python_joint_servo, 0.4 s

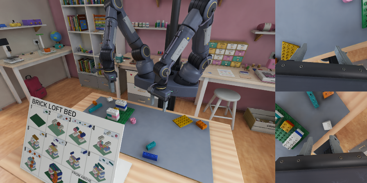R joints 19 17 5 124 -35 39 53, 344 -300 116, 0 0 -100, -64 -77 0, 45. L joints -36 44 -10 114 -19 34 21, 375 29 87, 0 -1 -100, -41 -91 0, 77. Torso joints 541. Base. Camera 994 162 557, -79 -33 -51, -39 92 0
right.servo_j([0.340, 0.303, 0.096, 2.172, -0.619, 0.677, 0.931])
right.gripper.move(0.045)
left.servo_j([-0.624, 0.766, -0.172, 1.981, -0.334, 0.590, 0.363])
left.gripper.move(0.077)
torso.move(0.541)
base.move(0.000, 0.000, 0.000)

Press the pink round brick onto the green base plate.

right.servo_j([0.052, 0.534, 0.129, 2.013, -0.649, 0.731, 1.273])
left.servo_j([-0.348, 0.634, -0.215, 2.167, -0.509, 0.460, 0.011])
